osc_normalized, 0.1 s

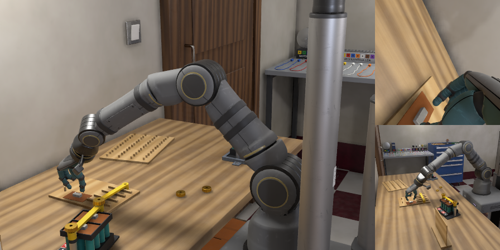R 622 33 39, 3 -26 -97, 100 10 0, 18, tips 13 18 104, 13 60 105, 5 36 62. Base. Camera -253 848 573, 51 -81 -30, -85 -53 -3

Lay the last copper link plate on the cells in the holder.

[0.002, -0.005, -0.031, 0.000, 0.000, 0.000, 0.56, 0.000, 0.000, 0.000, 0.000, 0.000, 0.000, 0.000, 0.000, 0.000, 0.000, 0.000, 0.000]
